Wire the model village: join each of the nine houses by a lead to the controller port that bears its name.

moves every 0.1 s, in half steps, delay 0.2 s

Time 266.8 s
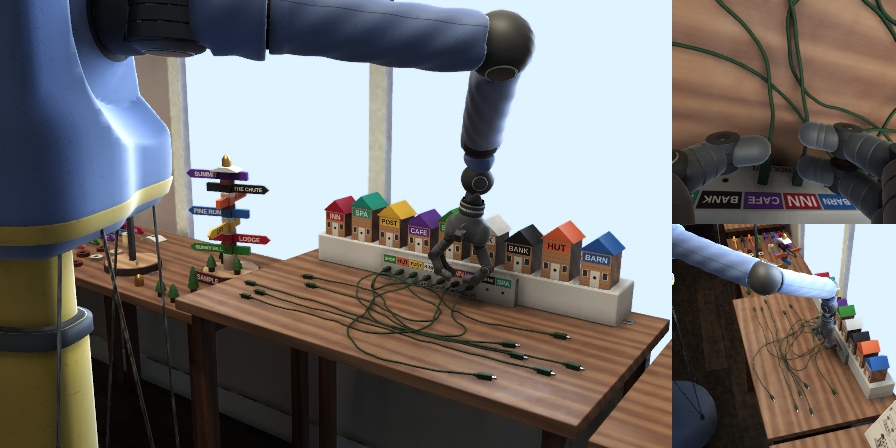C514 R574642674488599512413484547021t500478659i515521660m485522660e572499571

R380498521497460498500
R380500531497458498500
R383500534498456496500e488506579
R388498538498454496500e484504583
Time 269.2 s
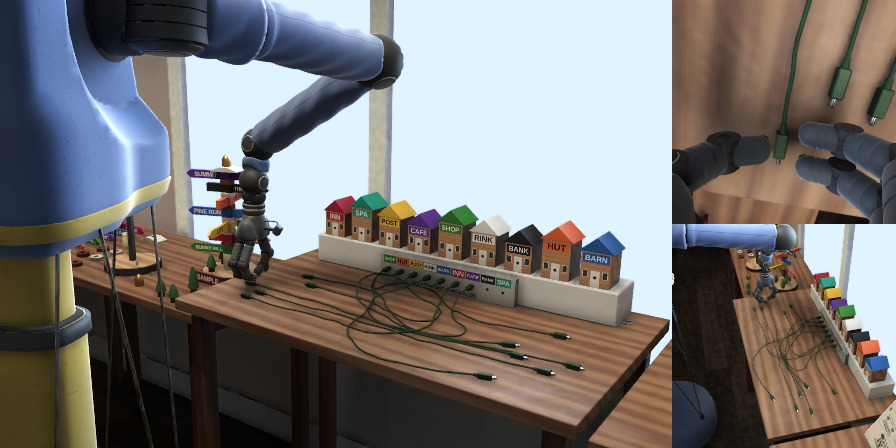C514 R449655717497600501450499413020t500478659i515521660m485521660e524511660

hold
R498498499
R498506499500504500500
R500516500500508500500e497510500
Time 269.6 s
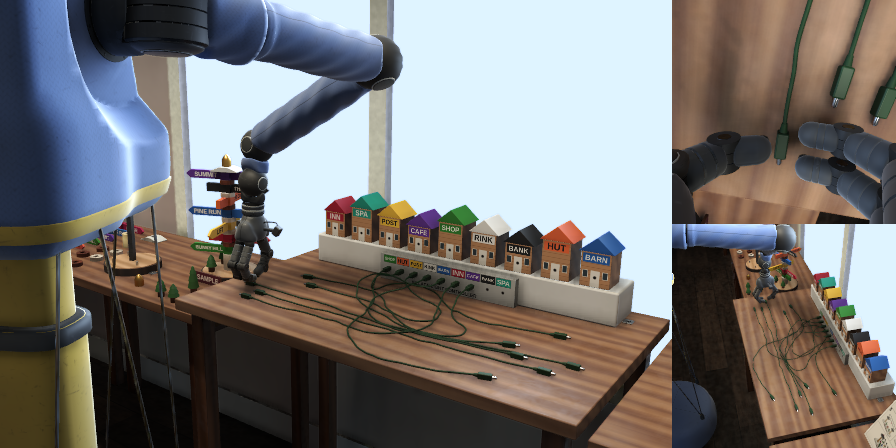C514 R449655717497600502451500413020t500478659i515521660m485521660e524511661

R500520500
R498518499
R497514498
R497508498
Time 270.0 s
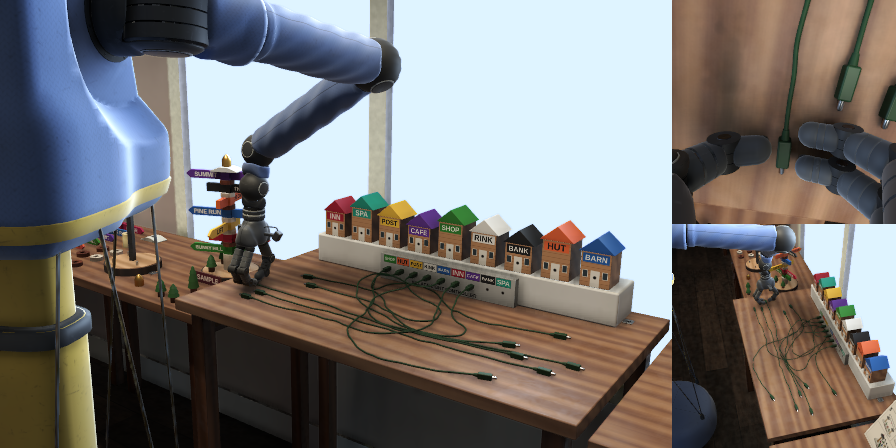C514 R450659717497600502447500415020t500478659i515521660m485521660e523513661

hold
R498500499500502500500
hold
Ri500500501
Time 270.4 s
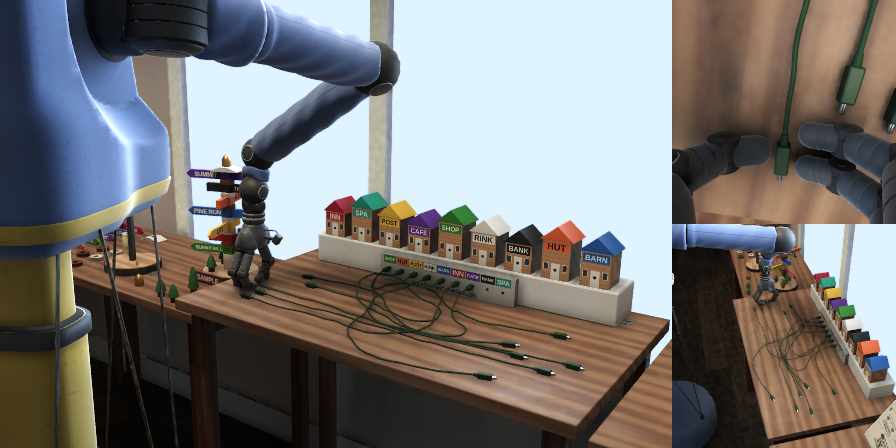C514 R450660717497600502447500415020t500478658i515521659m485521660e523514661

Rt500503500i500497501m500496500
R497496500t500504500i500496501m500495500
R496494502t500504500i500496500m500495500
Rt500504500i500495500m500495500
Rt500503500i500495500m500495500
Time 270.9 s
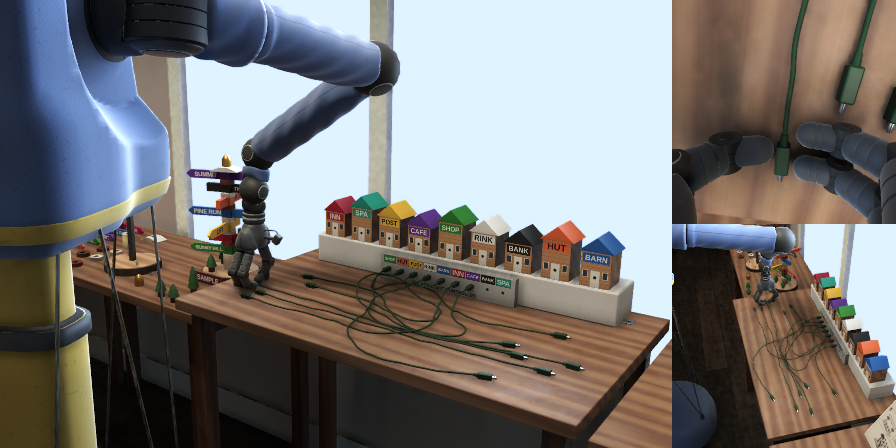C514 R449660717497600502447500415014t500481658i515518660m485517660e523514661

Rt500503500i500495500m500495500
Rt500498500i500495500m500501500
Rt500500499i500499499m500499499
Rt500507496i500495497m500494497
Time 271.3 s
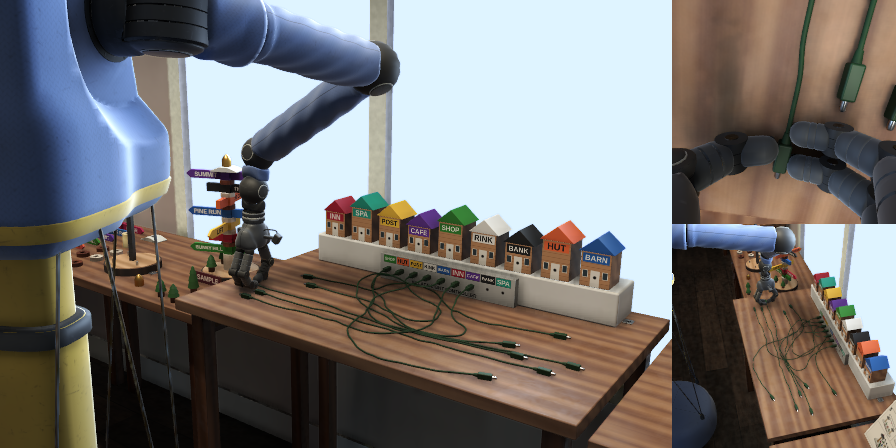C514 R449660717497600502447500415007t500484659i515513660m485513661e523514661

Rt500513493i500491495m500488495
R497496498t500516490i500488493m500486492
Rt500516490i500488493
R501494498m500486492
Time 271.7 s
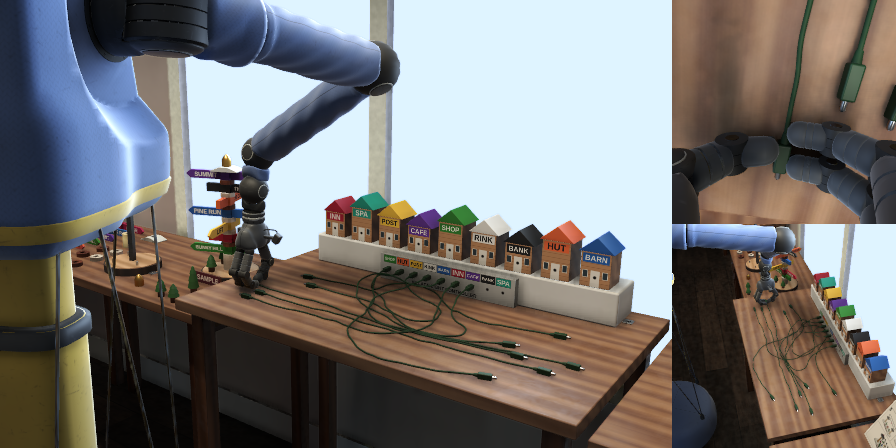C514 R449660717497600502447500415005t500485658i515511659m485512660e523514661

R513482493
R532468484
R564462473500504500500t500516490
R588466464500510500500e568470438
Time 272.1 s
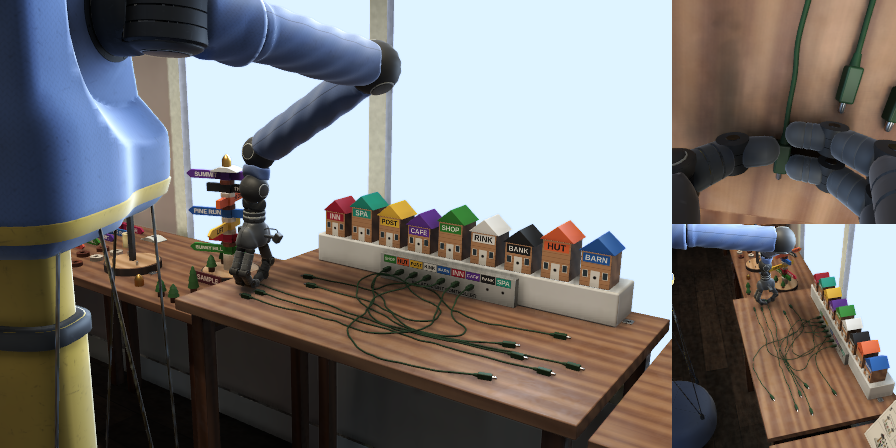C514 R451657717497600502447500415004t500485658i515510659m485512660e527511658

R603472461499522502500e570474428
R608476462496530502500e567484423
R609480463496536502500e565486419
R606484463496540502500
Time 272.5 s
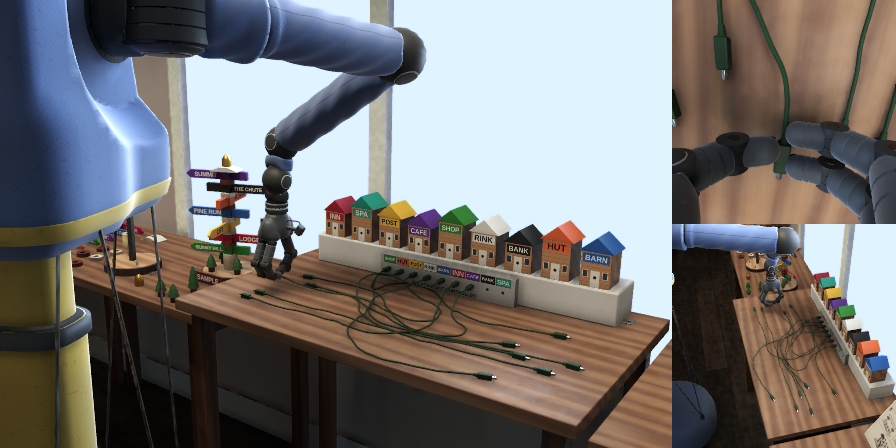C514 R468651710497600502440500420004t500485658i515510659m485512660e538506648

R606484463496542502500
R605482465498544503500
R605486465496544505500e546494417
R604488464496546505500e540494422
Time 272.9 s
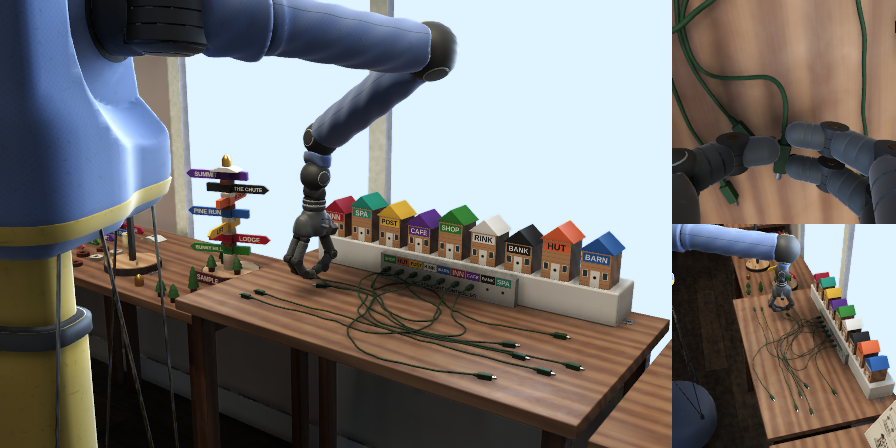C514 R495648702495600500417496444004t500485658i515510659m485512660e554504625

R599488463498546503500e537498420
R599490460498546503500e535498416
R598492457499546504500e530498422
R598496454499546504500e528498418
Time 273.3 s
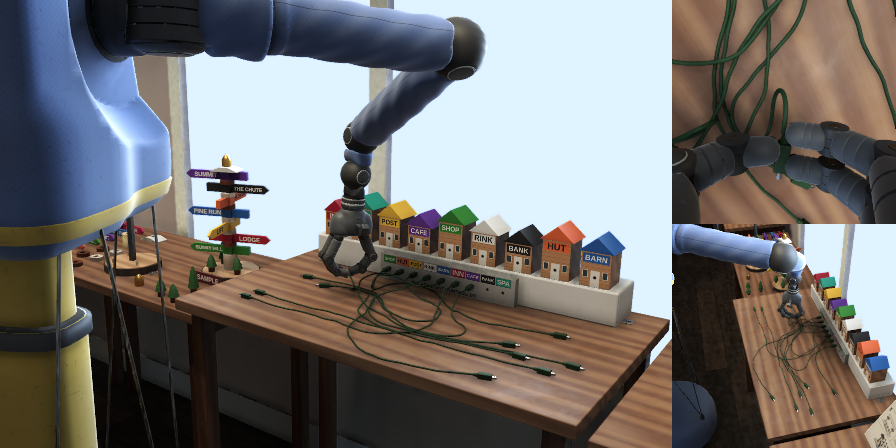C514 R517646694491600501403492475004t500485658i515510659m485512660e563502607

R599496453499546504500e524502420
R599498453499544504500e520502422
R598500452500544503500e516504427
R601502451500544503500e513502427
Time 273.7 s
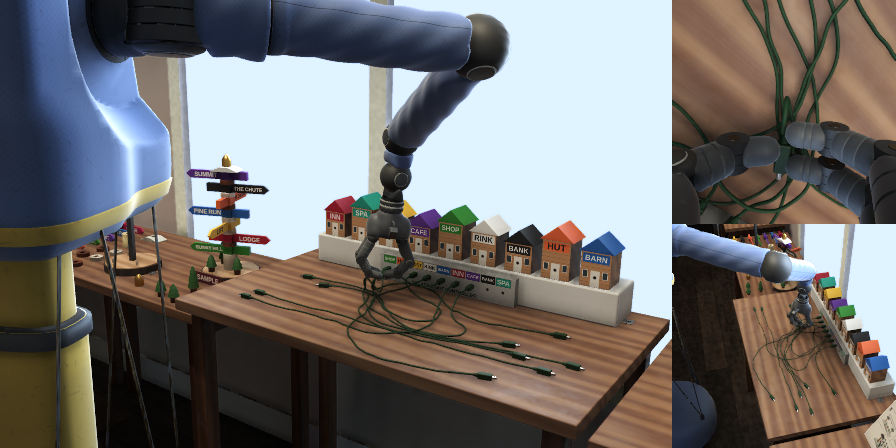C514 R539645685488599504401488510004t500485658i515510659m485512660e568501589

R603502451502540504500e511502433
R607506453502538504500e508506443
R610510458503536502500e506508459
R608514467502532501500e501508476
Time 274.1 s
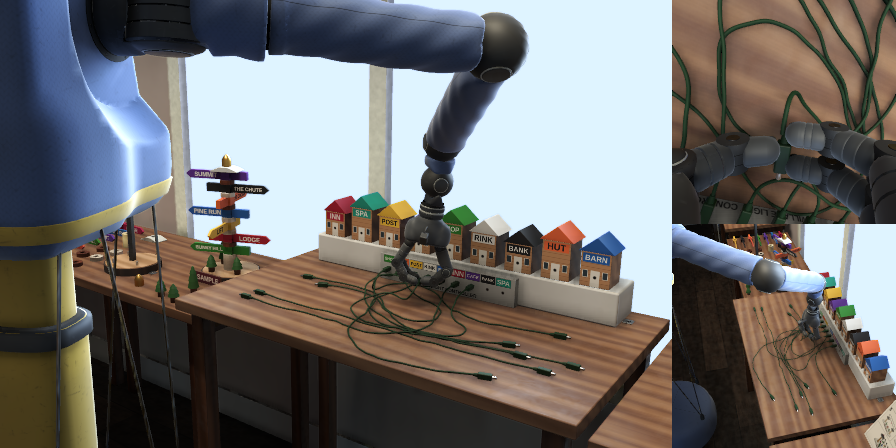C514 R561647674487599508409484539004t500485658i515510659m485512660e571502574

R599514483502520501500e499512504
R584516496
R560512508
R535506514
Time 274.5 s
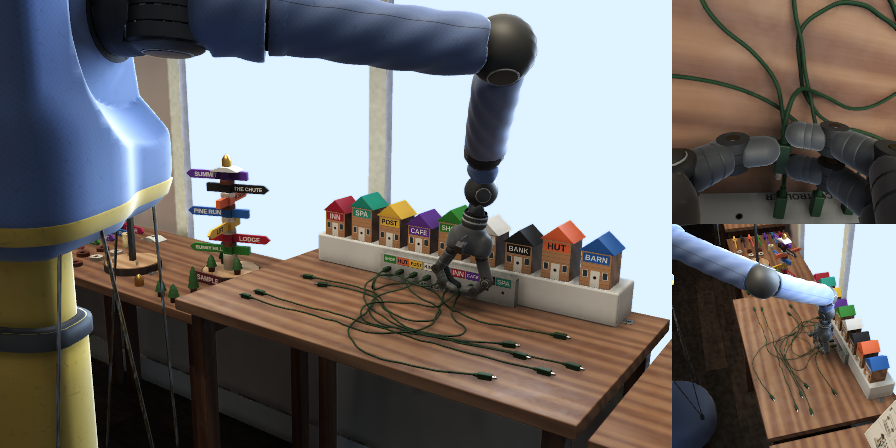C514 R584650669486598512419482556004t500485658i515510659m485512660e571503572

R515500509
hold
hold
hold
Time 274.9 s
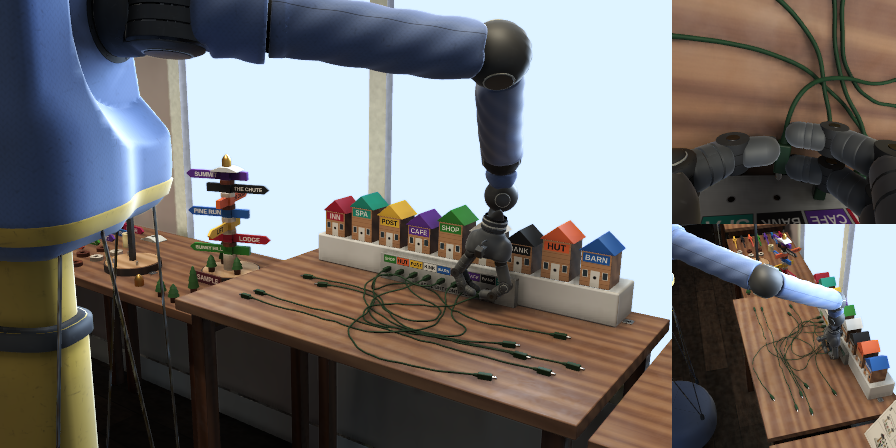C514 R591652671486598512419482556004t500485658i515510659m485512660e571504575

R501496508498496499500
R508496516498492499500
R508496519498494499500
R510496513
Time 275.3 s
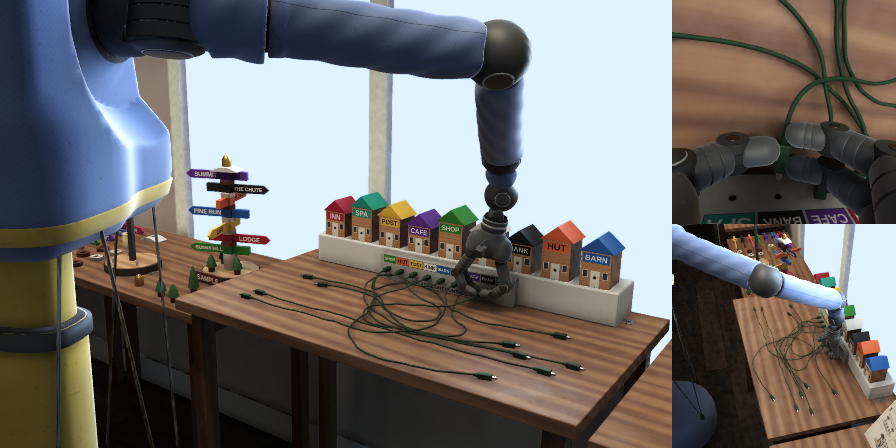C514 R592652672487598511418483554004t500485658i515510659m485512660e570505578

R509496512
R505496509
R507496510
R509496512
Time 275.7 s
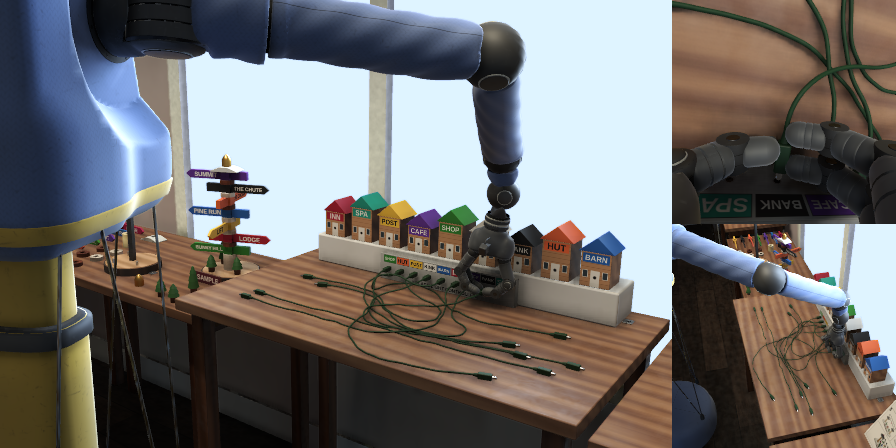C514 R594652676487599510417483553004t500485658i515510659m485512660e569505582

R509494515
R511494516
R509494515
hold
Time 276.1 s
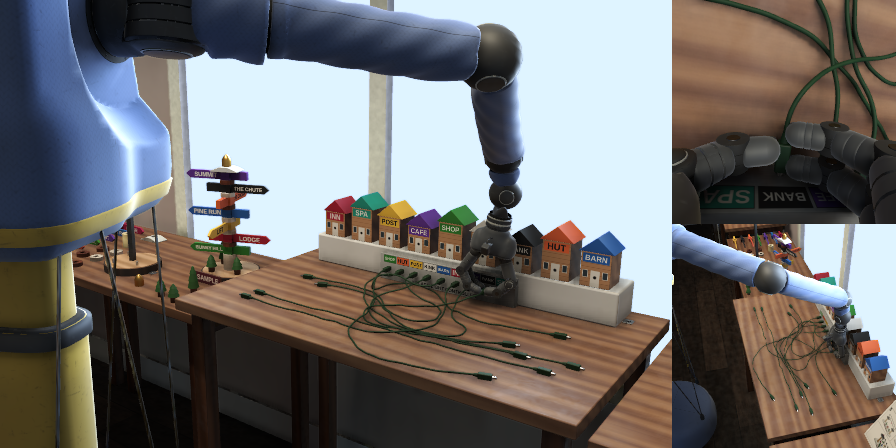C514 R596652677486599510417483553004t500485658i515510659m485513660e569506585

hold
R500494503t500514491i500490494m500487493
R499494502t500506495i500497497m500495496
R497494500t500496499i500507500m500505499
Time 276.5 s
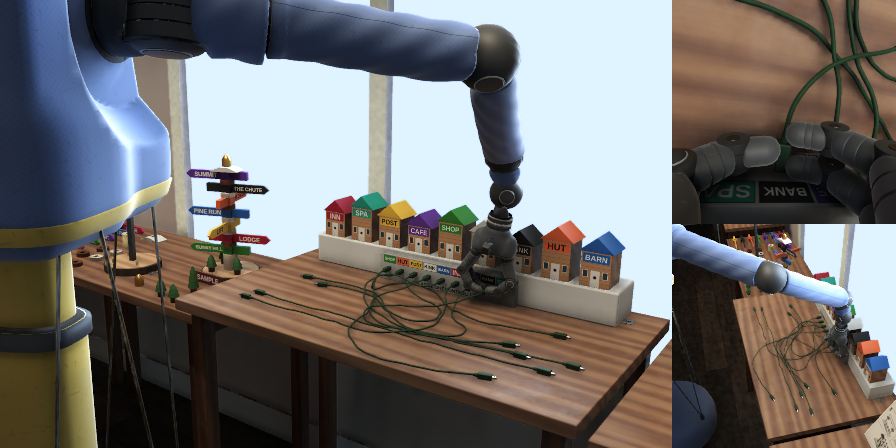C514 R596653678487599510417483553004t500485658i515511659m485513660e569506585

Rt500493501i500510501m500508500
Rt500492501i500510502m500508500
R497490498t500495501i500505501m500507501
R490474490t500499500m500505501
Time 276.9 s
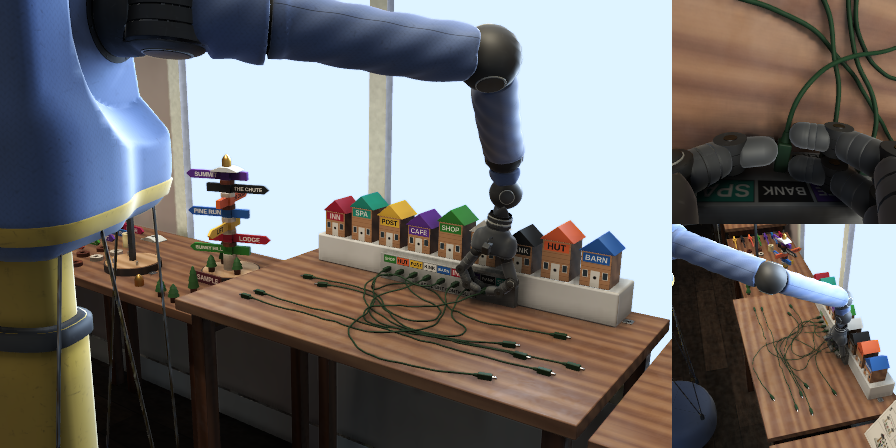C514 R596652678487599510417483553015t500480658i515518659m485517659e569506584

R483458479500502500500
R468454453498512499500m500499500e511478443
R458460427498522499500e514476420
R461472410498534499500m500498500
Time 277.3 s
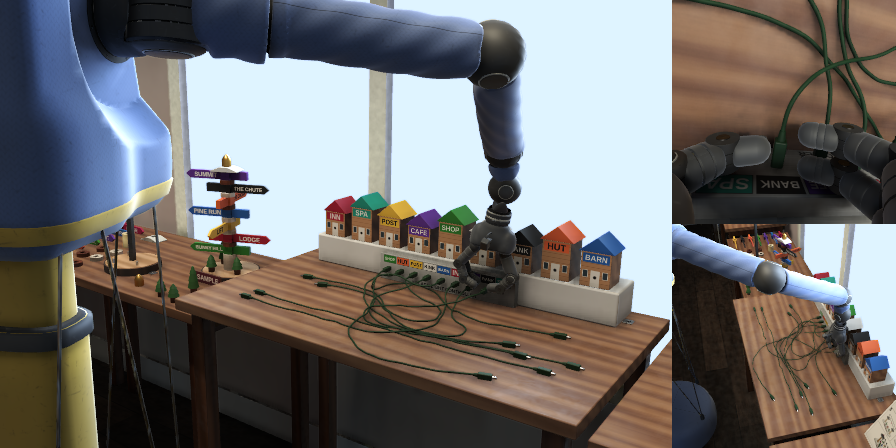C514 R594647675487599511417484554022t500478659i515521660m485523660e571502576

R473484404497542498500
R488494400497548498500m500499500
R499496406497550498500
R505498408496550499500
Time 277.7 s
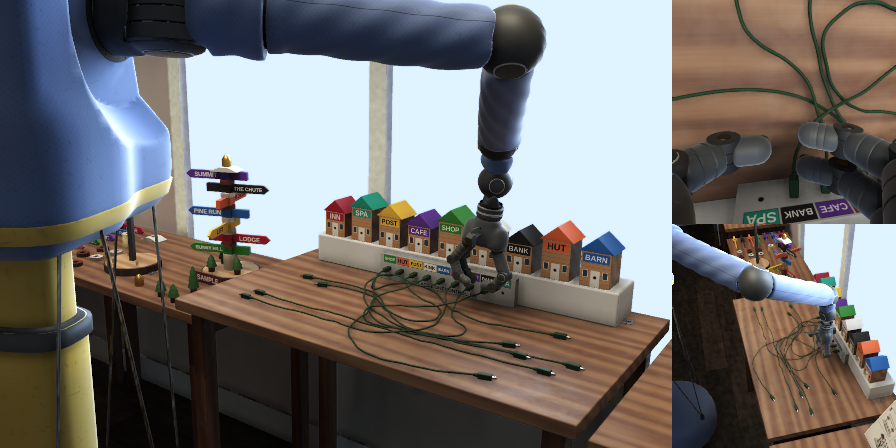C514 R587642656493599512434487574020t500478659i515521660m485521660e572498553

R507498415496550499500
R510498415494552498500
R512498416494552498500
R512498416494552498500
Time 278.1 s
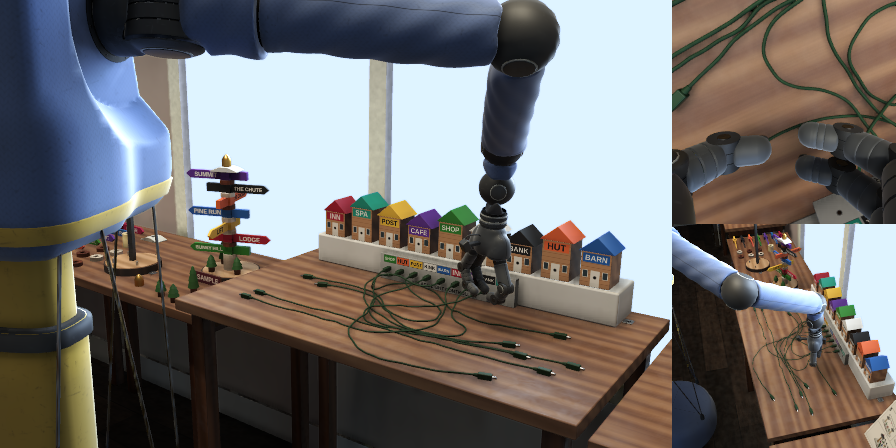C514 R589642637499599510467490594020t500478659i515521660m485521660e571496537

R515500415494552498500
R516500417496550499500
R517500415494550501500
R518502411494550501500
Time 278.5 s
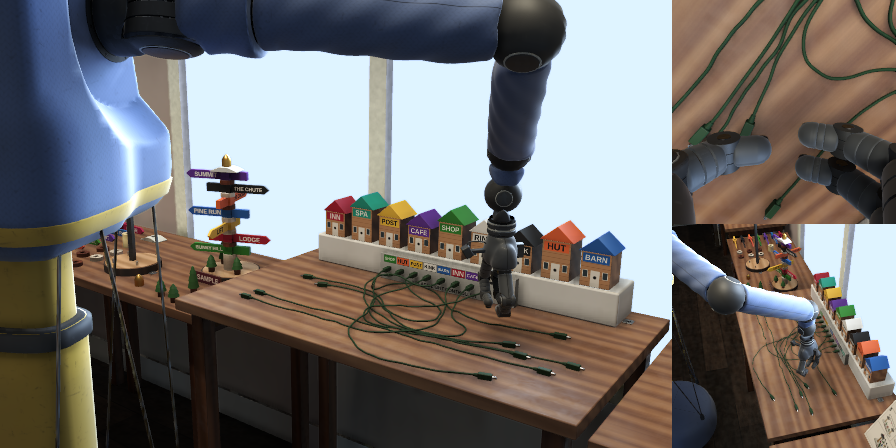C514 R593643619504600506505494600020t500478659i515521660m485521660e569494525

R519502409494548501500
R524508403494546501500
R526514404496544502500e488498466
R523524414496532502500
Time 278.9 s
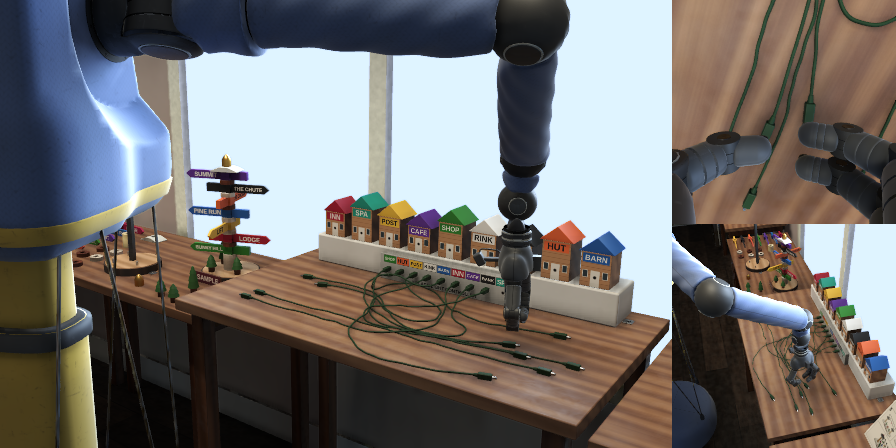C514 R598644599504600501541498591020t500478659i515521660m485521660e567491515

R518532431497518500500
R509534459
R505530481
R499518494
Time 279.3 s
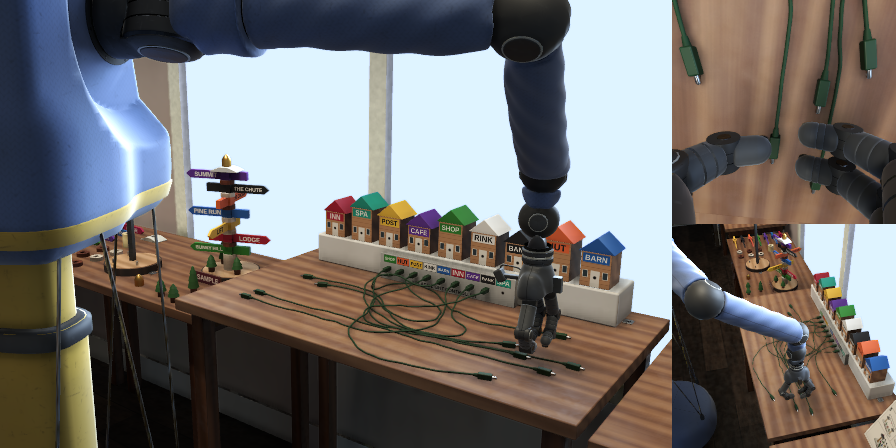C514 R603651582503600498559500581020t500478659i515521660m485521660e565491512

hold
hold
R497494498
hold
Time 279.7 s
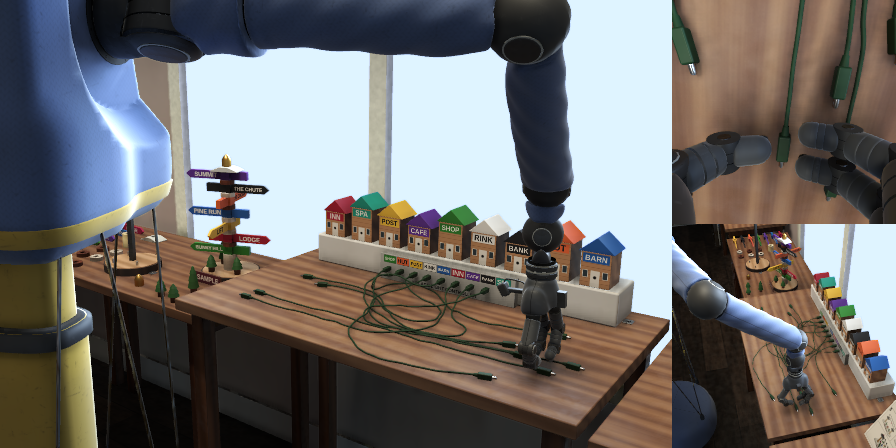C514 R603654581503600498558500581020t500478659i515521660m485521660e566491513

hold
R500506500500502500500
R503516500502504501500
R503522500
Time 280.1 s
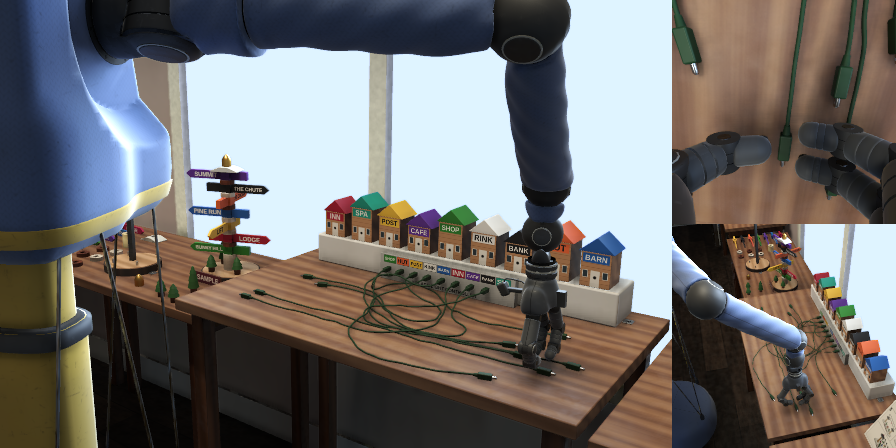C514 R603654581503600498558500581020t500478659i515521660m485521660e566491513

R500520500
R497514498
R497508498
hold
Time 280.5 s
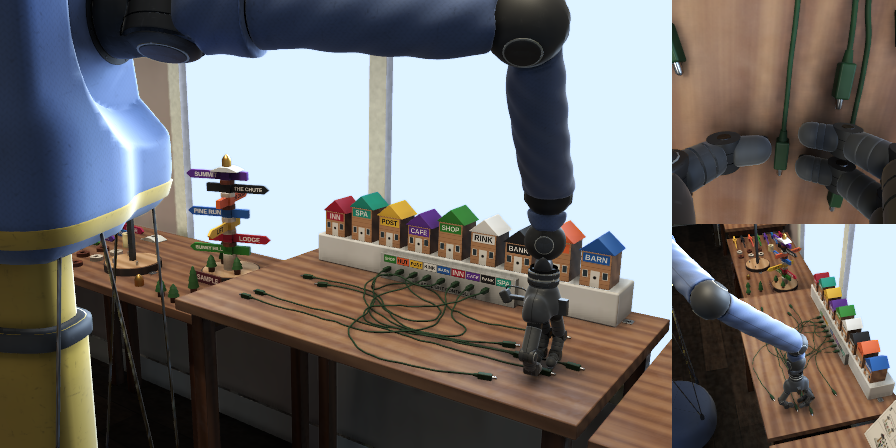C514 R604659581502600498560500580020t500478659i515521660m485521660e567493516

hold
R498496499t500504500i500497501m500496500
R497494498498502499500i500496501m500495500
Rt500504500i500495500m500495500
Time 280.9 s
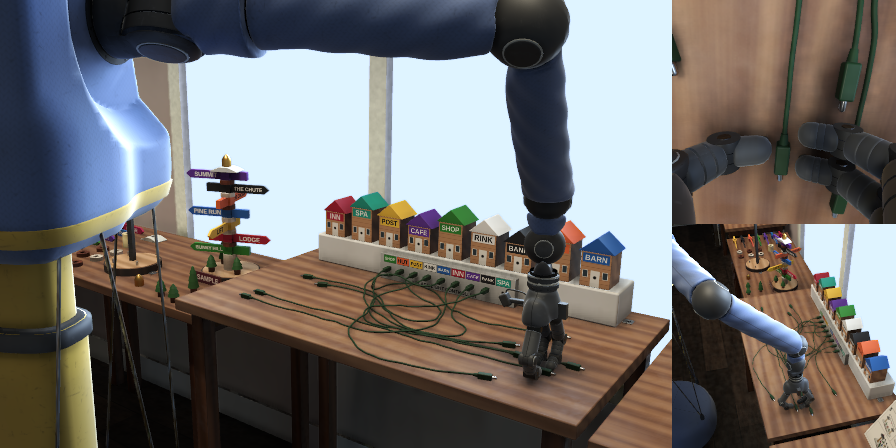C514 R604660581503600498560500580020t500478658i515520659m485520660e567493517

R498496499t500503500i500495500m500495500
R498496499t500503500i500495500m500495500
Rt500503500i500495500m500495500
Rt500498500i500495500m500500499
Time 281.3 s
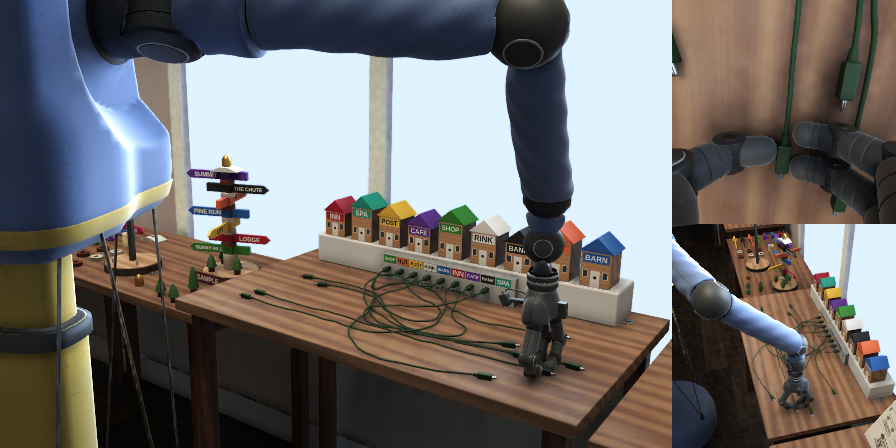C514 R604660581503600497560500580009t500483659i515515660m485515660e567493517

Rt500502498i500498498m500497498
Rt500509495i500493496m500492496
Rt500515491i500489493m500487493
Rt500516491i500488493m500486493
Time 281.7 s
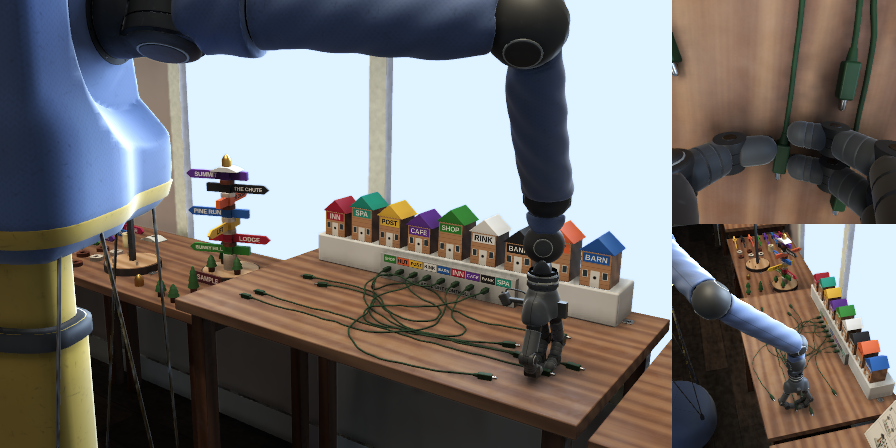C514 R604660581503600497560500580008t500482659i515511660m485513660e567493517

R497494500i500488493
R491478511
R486462527500496500500t500516490i500488493m500486492
R483458552501484498500
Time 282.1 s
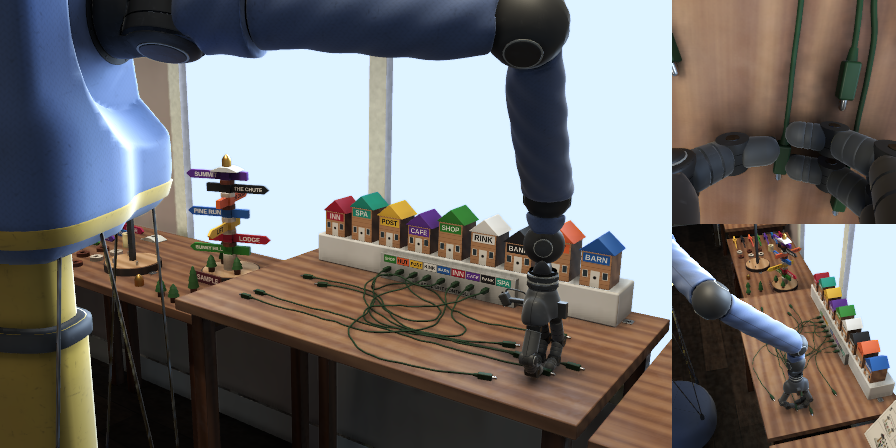C514 R604660581503600497560500580004t500485658i515511659m485512660e567493517

R480460575504470498500
R483468585504458498500
R487474586504450498500
R493478581506448499500
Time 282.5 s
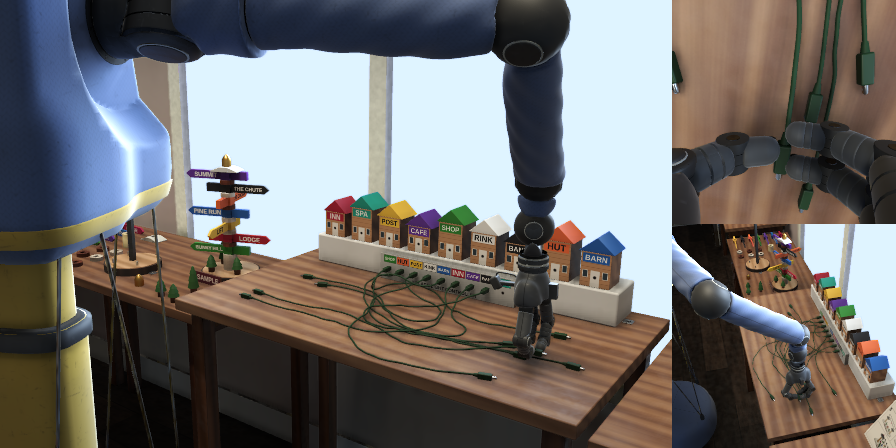C514 R601651594504600500547498588004t500485658i515510659m485512660e567493518

R497480576506448499500e513508543
R500482573506446499500e512506544
R498484574507446500500e512508547
R498488572507446500500e511512549
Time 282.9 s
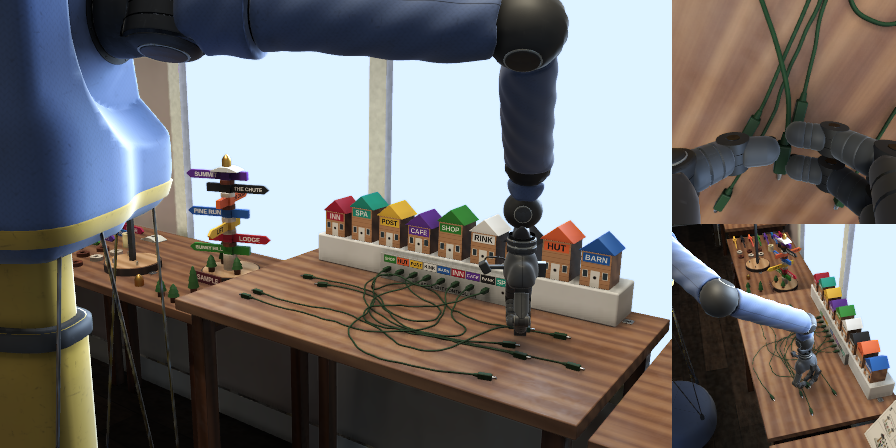C514 R600648609504600504515495599004t500485658i515510659m485512660e569494524

R495488572507446500500e511512554
R492492572506446502500e509510557
R488496574506446502500e508512565
R486502575506448502500e508512572
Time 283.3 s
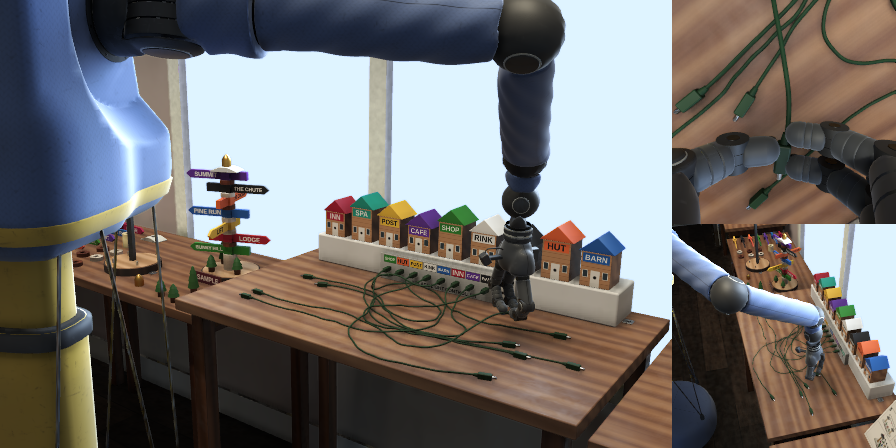C514 R599646628499599510470490595004t500485658i515510659m485512660e571496536

R483504578506448502500
R487508583505448504500
R491514587503452502500
R499518583503462502500
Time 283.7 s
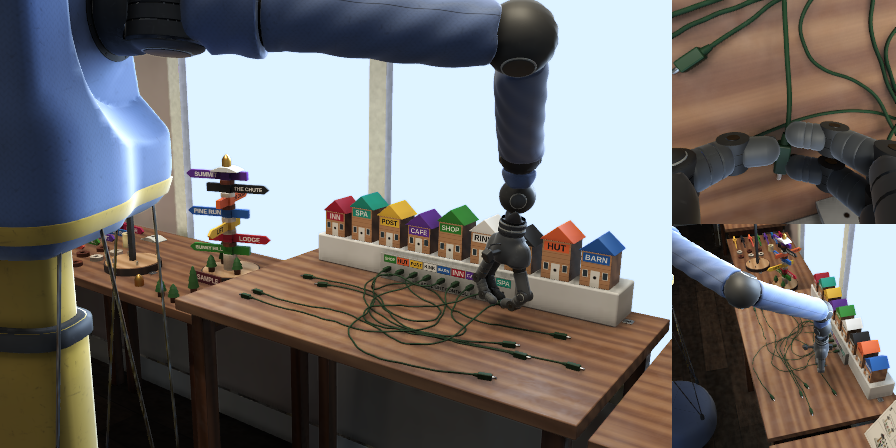C514 R597647645492599513436485575004t500485658i515510659m485512660e572499552

R508520572502476501500
R515514552502488501500
R514506534
R509500515
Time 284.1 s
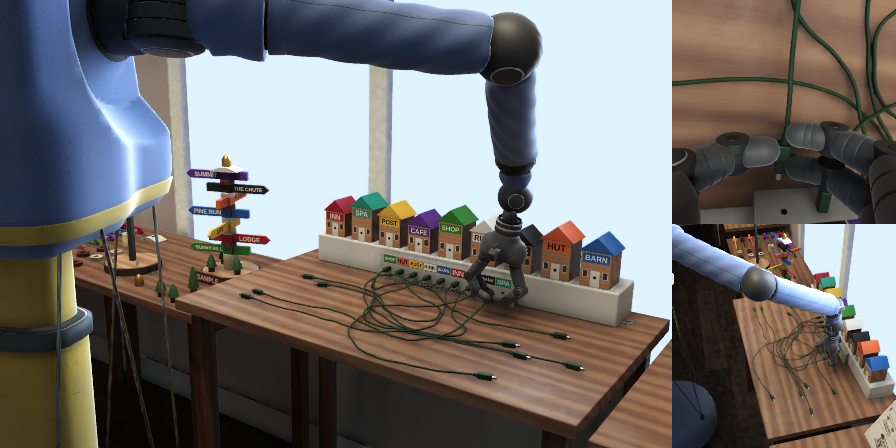C514 R598652662487599511420483557004t500485658i515510659m485512660e571503570

hold
hold
hold
hold
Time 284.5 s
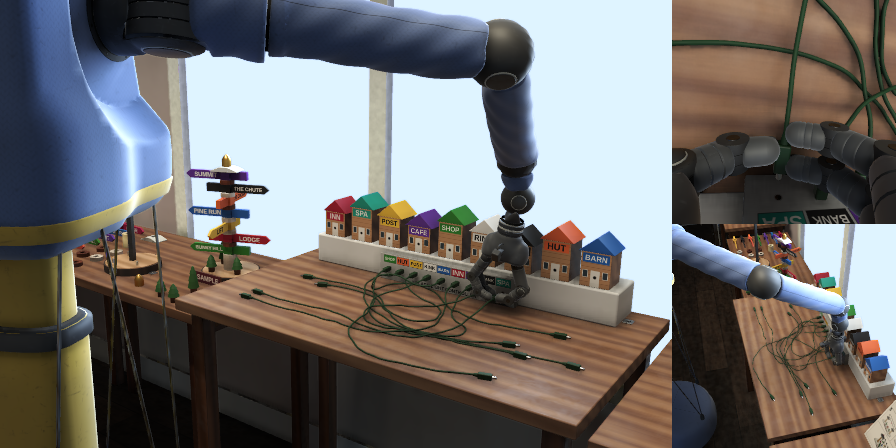C514 R600653665487598512419482556004t500485658i515510659m485512660e571504573

R501496506502496497500
R506496512504492495500
R509496515
R510496513e496504532
